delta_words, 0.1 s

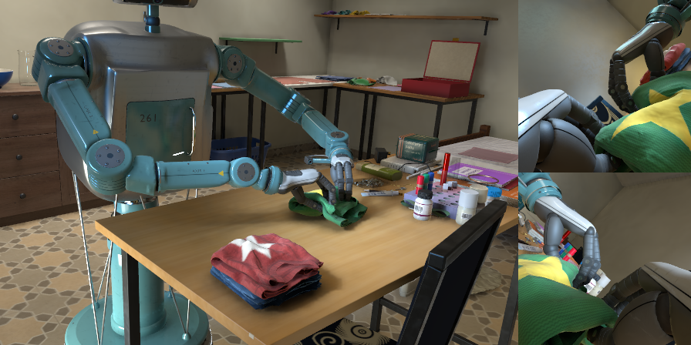R 170 396 1099, 60 79 13, 78 -61 16, 3, tips 17 41 122, 23 58 125, 4 59 125. L 229 397 1173, 2 79 -61, -2 61 79, 3, tips 16 -42 122, 21 -61 125, 5 -60 125. Base. Camera 440, 1 28 96, 100 -4 0

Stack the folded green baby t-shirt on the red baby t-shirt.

R up 5 close 3t502524488i497481492m501490496 L up 5 tipaway 0 close 3t503477489i499518493m499509496 B500500500
